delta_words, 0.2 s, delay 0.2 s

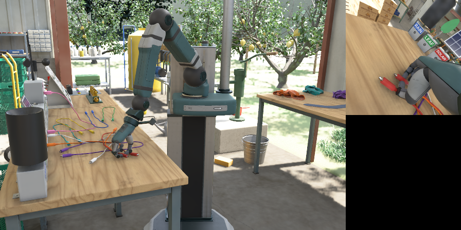R -200 487 1163, 1 100 -2, -71 0 -70, 2, tips 17 34 106, 19 57 107, 7 44 71. Base. Camera 482, 0 25 97, 100 -1 0

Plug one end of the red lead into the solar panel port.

R right 1 near 1 tipnear 8 cw 14 tipright 6 close 2t501505498i501495498m500500495
